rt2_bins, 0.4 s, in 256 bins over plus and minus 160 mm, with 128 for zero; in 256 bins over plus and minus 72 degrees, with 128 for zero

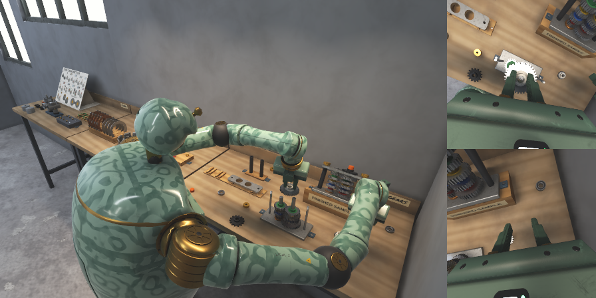R 720 -233 958, 47 19 -86, 38 -93 0, 41. L 540 -33 1045, 26 20 -94, 58 -81 -1, 22. Base. Camera -52 -618 1648, 42 76 -49, 87 -49 -2

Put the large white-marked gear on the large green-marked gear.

0 128 128 128 128 128 128 161 136 121 114 128 128 124 252 128 128 128
